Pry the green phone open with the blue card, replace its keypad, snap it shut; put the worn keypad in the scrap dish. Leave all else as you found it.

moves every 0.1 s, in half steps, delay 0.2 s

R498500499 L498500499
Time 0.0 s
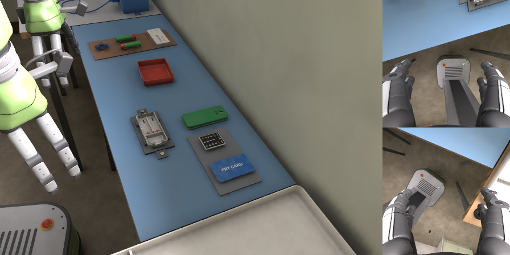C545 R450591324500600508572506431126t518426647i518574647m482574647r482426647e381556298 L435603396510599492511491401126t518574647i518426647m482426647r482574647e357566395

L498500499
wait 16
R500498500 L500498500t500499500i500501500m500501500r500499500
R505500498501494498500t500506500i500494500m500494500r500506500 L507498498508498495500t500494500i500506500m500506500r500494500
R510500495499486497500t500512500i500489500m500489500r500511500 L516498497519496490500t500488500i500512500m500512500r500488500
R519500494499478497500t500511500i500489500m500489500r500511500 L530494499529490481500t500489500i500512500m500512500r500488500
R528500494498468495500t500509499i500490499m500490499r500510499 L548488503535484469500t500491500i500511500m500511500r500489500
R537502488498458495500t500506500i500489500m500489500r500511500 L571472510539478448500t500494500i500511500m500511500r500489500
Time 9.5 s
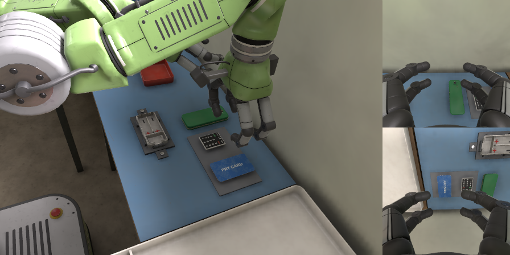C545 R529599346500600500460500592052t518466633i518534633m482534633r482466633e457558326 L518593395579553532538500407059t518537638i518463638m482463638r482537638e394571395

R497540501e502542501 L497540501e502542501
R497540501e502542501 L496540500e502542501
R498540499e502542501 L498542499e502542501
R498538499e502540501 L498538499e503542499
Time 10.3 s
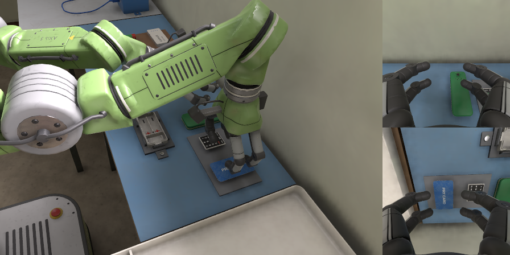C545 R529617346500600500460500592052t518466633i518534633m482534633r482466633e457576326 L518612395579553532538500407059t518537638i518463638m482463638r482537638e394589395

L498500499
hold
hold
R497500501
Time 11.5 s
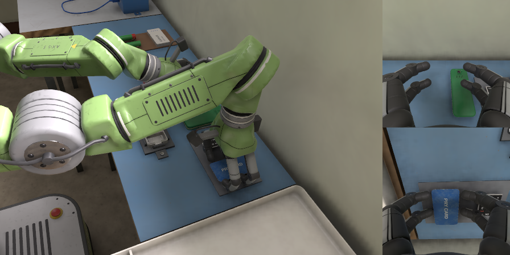C545 R529629345500600500460500591052t518466633i518534633m482534633r482466633e456583325 L518614395579553532538500407059t518537638i518463638m482463638r482537638e395591395

hold
R497498501
hold
R497496503
R495496502
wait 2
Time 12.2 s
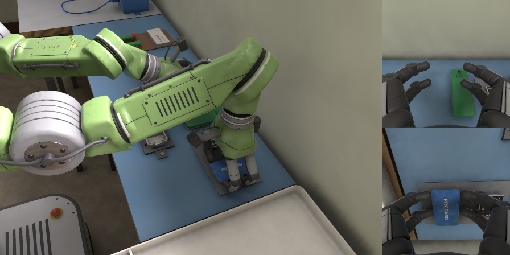C545 R529628345500600500460500592052t518466633i518534633m482534633r482466633e456583325 L518614395579553532538500407059t518537638i518463638m482463638r482537638e395591395

hold
Rt500506497i500496497m500496497r500504497
L497498501
Ri500496498m500496498r500504498
Rt500497501i500496499m500496499r500504499
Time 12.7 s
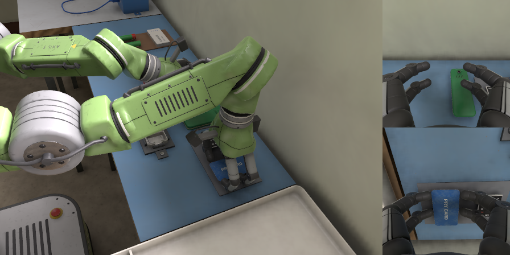C545 R528628345500600500460500592044t518471631i518531631m482530631r482470631e456583325 L518614395579553532538500407059t518537638i518463638m482463638r482537638e395591395

Rt500498502m500497499r500503499
Rt500499501i500496498m500496498r500504498
Rt500502499i500496499m500496499r500504499
Rt500502498i500496499r500504499
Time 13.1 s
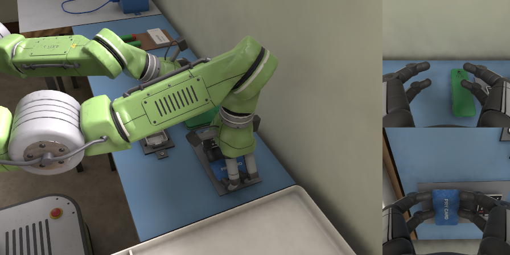C545 R528628345500600500460500592043t518469632i518528630m482528630r482472630e456583325 L518614395579553532538500407059t518537638i518463638m482463638r482537638e394591395

hold
Rt500503499i500495499m500495499r500506499
hold
Rt500503499i500494499m500494499r500507499
Rr500508498
Rt500504499i500494498m500493498
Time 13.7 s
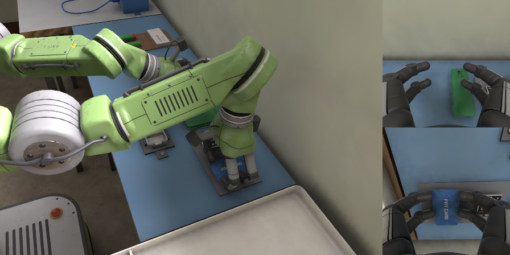C545 R528628345500600500460500592040t518471631i518527630m482527630r482472630e456583325 L518614395579553532538500407059t518537638i518463638m482463638r482537638e394591395

hold
hold
R498480499i500494498 L499500497i500499501m500499501r500501501
R498460499500498500500 L500500496
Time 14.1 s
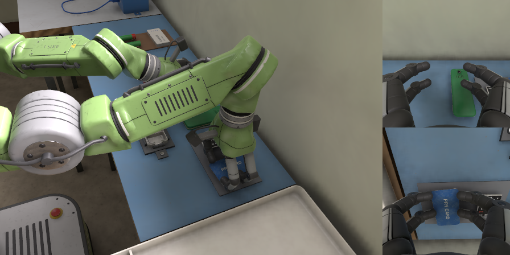C545 R528628345500600500460500592039t518470631i518525631m482528631r482473631e456583325 L518614395579553532538500407059t518537638i518463638m482463638r482537638e394591395

R500446500498486499500 L500500494
R498450499497474501500 L498500493t500501501
R498464499495460502500 L498500493500498500500
R496480499492452503500 L501500492
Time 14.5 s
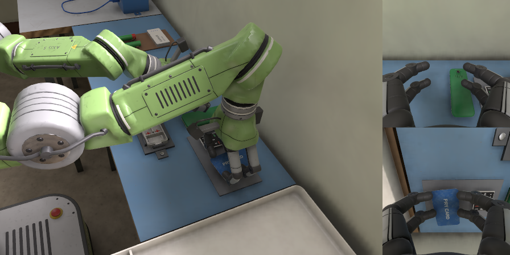C545 R529620345500600499453501588039t518470631i518525631m482527631r482473631e457578325 L518614394579553532538500407060t518538638i518462639m482462639r482538639e395591394

R496490499492448503500 L503500493
R498494499492446503500 L501500492
R498494499492446503500 L501500492
R496494499492448503500 L501500492
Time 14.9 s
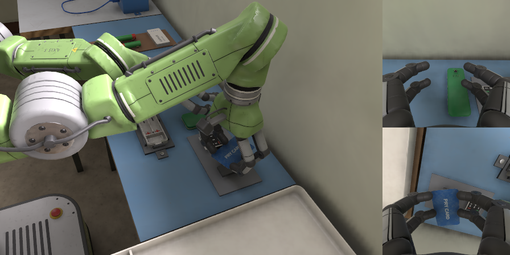C545 R528616344499600494425503566039t518470631i518525631m482527631r482473631e459576327 L519615392578553533539500408061t518539639i518462639m482462639r482538639e396591393

R497494497492448503500 L501500492500498500500
R497494497493446502500 L499500491
R496496499495448502500 L501500492
R494496498492448503500 L500500494
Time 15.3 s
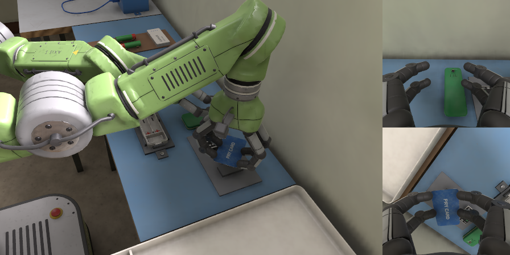C545 R528615343500599488405503531039t518470631i518525631m482527631r482473631e459578328 L520615390578553534539500408061t518539639i518462639m482462639r482538639e397591392

R496494499492448503500 L500500494
R496494499492448503500 L500500494
R497494497493448502500 L500500496
R497496497493450502500 L500500496
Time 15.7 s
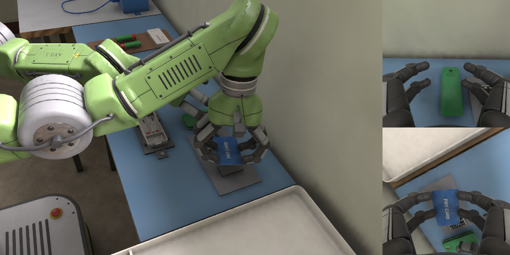C545 R528615343503599484400502492039t518470631i518525631m482527631r482473631e458579329 L520615388578553534539500408061t518539639i518462639m482462639r482538639e398590391

R496496499495458502500 L500500496
R496496499495466502500 L500500496500498500500
R496496499495474502500 L500500496
R498496499497482501500
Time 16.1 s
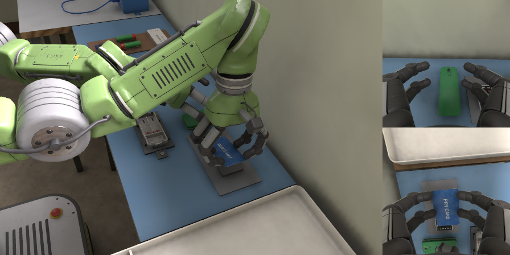C545 R528614342508598481410498456039t518470631i518525631m482527631r482473631e456582329 L521616387578553534540500408061t518539639i518462639m482462639r482538639e399590391

R497498501500490500500 L498498499
hold
hold
hold
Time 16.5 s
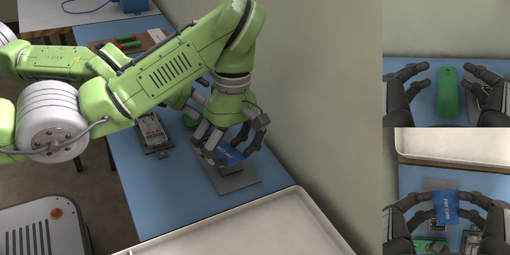C545 R528614342509598481414497448039t518470631i518525631m482527631r482473631e456583329 L521616387578553534540500408061t518539639i518462639m482462639r482538639e400590391

hold
hold
L496496500
hold
L496498500
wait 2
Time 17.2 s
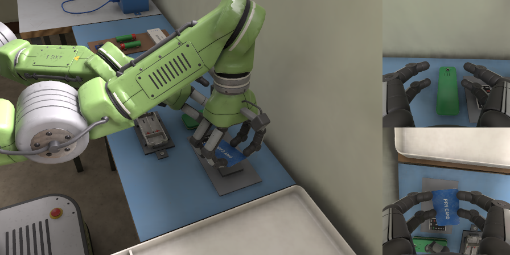C545 R528614342509598481414497448039t518470631i518525631m482527631r482473631e456582329 L520615387578553534540500408061t518539639i518462639m482462639r482538639e399590391

L497520501
L499540502498500499500
L499542502
L497530501
L497518501
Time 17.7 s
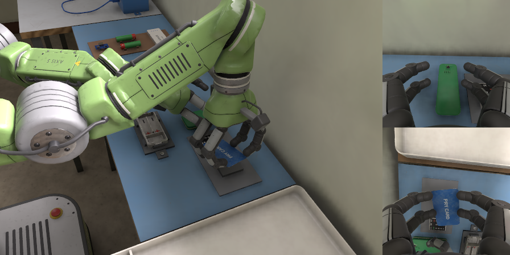C545 R528614342509598481414497448039t518470631i518525631m482527631r482473631e456582329 L521621387578553534540500408061t518539639i518462639m482462639r482538639e399592391

L498504499
hold
hold
Lt500497497i500503496m500503496r500497496
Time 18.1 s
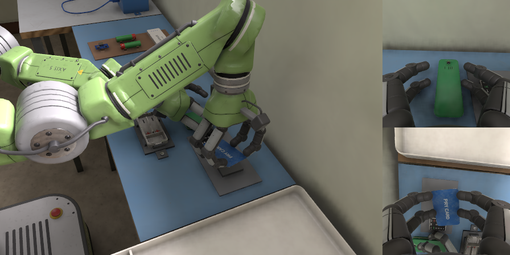C545 R528614342509598481414497448039t518470631i518525631m482527631r482473631e456582329 L521624387578553534540500408061t518539639i518462639m482462639r482538639e399593391

Lt500491492i500508492m500508492r500492492
L497500501t500489494i500505500m500505500r500495500
Lt500486496i500520495m500520495r500480495
L497498501t500478491i500535484m500535484r500465484
Lt500474485i500542470m500544469r500456469
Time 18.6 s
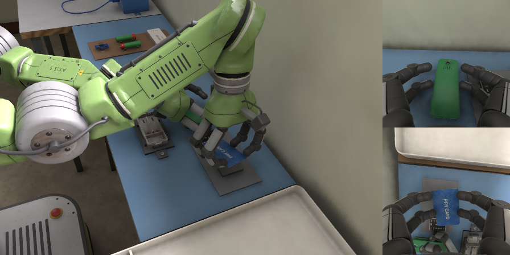C545 R528614342509598481414497448039t518470631i518525631m482527631r482473631e456582329 L521625387578553534540500408044t518528632i518468635m482468635r482532635e399593391

Lt500482490i500527481m500543470
Lt500515507i500477509m500504496r500496496
Lt500517507i500475510m500501496r500498495
Lt500516505i500476508m500502495r500497494
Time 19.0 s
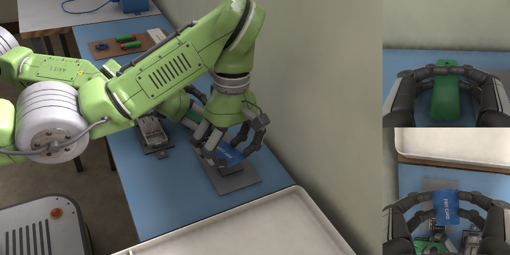C545 R528614342509598481414497448039t518470631i518525631m482527631r482473631e456582329 L521625387578553534540500408000t518511626i518497622m482472634r482529634e399593391

Lm500503496r500496495
Lm500504497
Lm500505497r500495497
Lr500495498
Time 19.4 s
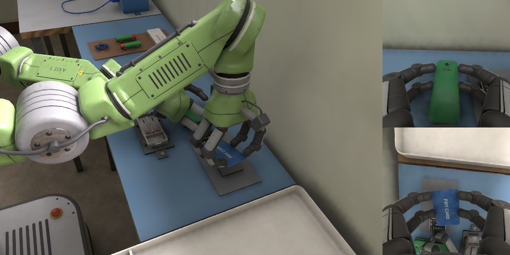C545 R528614342509598481414497448039t518470631i518525631m482527631r482473631e456582329 L521624387578553534540500408038t518527631i518473631m482470630r482530629e399593391

Lm500506499r500494499
hold
L497500501m500507499
Lm500507499r500493499
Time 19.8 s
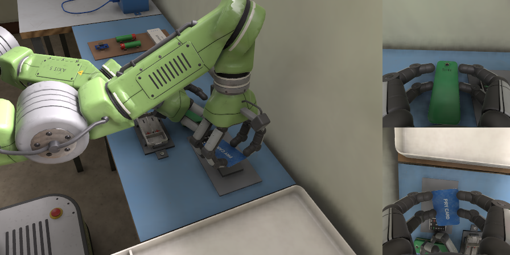C545 R528614342509598481414497448039t518470631i518525631m482527631r482473631e456582329 L521624387578553534540500408039t518528631i518473631m482470629r482530629e399593391

L497500501m500508499
Lr500492499
hold
Lm500508499r500491499
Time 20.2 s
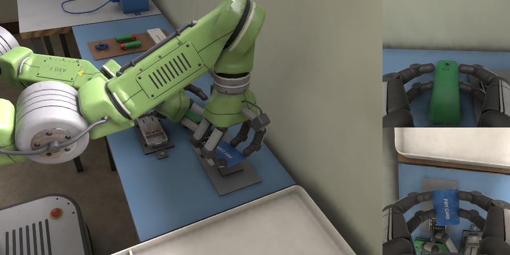C545 R528614342509598481414497448039t518470631i518525631m482527631r482473631e456582329 L521625387578553534540500408039t518528631i518473631m482470630r482530630e399593391

L497498501500502500500m500509498
L494500504500510500500r500490498
L490500509500522500500m500510497
L485498516500534500500
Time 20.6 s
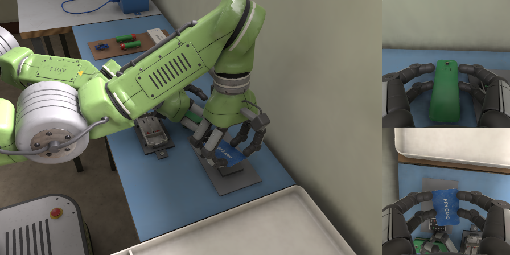C545 R528614342509598481414497448039t518470631i518525631m482527631r482473631e456582329 L521625387578553533539500408039t518528631i518473631m482470631r482530631e398594392

L483500521500544500500r500490497
L481500523500548500500m500511497r500489497
L481500523500550500500r500489496
R498498499 L483500523500552500500m500511496e480504525
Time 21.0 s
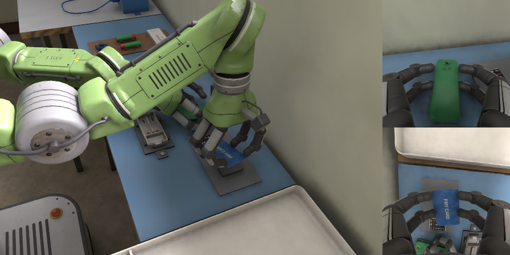C545 R528614342509598481414497448039t518470631i518525631m482527631r482473631e456582329 L517625390584554507508500400039t518528631i518473631m482471631r482530632e388594398

Re502498501 L483500523500552500500r500488496e496514522
L484500520501554498500
R496500505 L485500518501554498500m500512496r500488495
R491502524 L485500516500554500500r500487495
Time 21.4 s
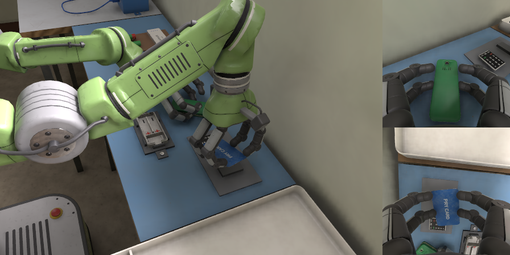C545 R528614342509598481414497448039t518470631i518525631m482527631r482473631e456582329 L514625394582554479476499403039t518528631i518473631m482471631r482530631e386596403

R482508547e490490520 L488500515500554500500
R473514571498500499500e483478528 L489500513500554500500r500487495e535490520
R468518584 L489500511500554500500e567486538
R469520582e487482534 L493502508501552503500m500513495r500486494e546492524
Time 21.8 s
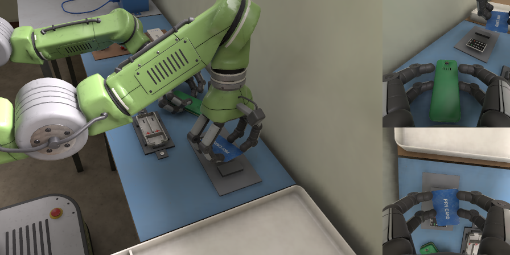C545 R525616351509598480414497449039t518470631i518525631m482527631r482473631e453580333 L511625396566552446437500422039t518528631i518473631m482471631r482529631e395594409

R473518571 L495502507501546503500
R481520550 L496500505501540503500
R485526533 L497500503499532502500e557466526
R490526520 L497500501500524500500m500514495r500486494
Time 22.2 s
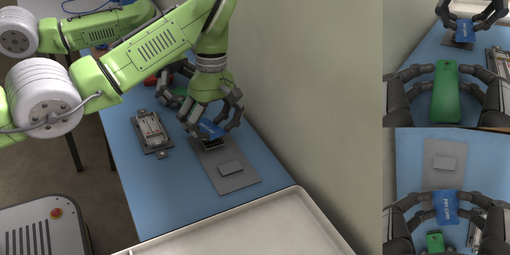C545 R520620367509597479414497449039t518470631i518525631m482527631r482473631e451578339 L509625397544553427415500448039t518528631i518473631m482471631r482529631e409591416

R493526512 L498500499500516500500
R496516505 L496500499502508501500r500485494
hold
hold
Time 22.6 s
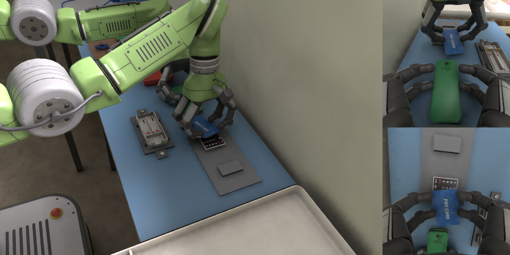C545 R519626370509597480414497448039t518470631i518525631m482527631r482473631e450581340 L509625398535553422409500459039t518528631i518473631m482471631r482529631e415587419

Lm500515495
Lr500485494
Lr500484494
Lm500515494
R499500497 Lm500516494
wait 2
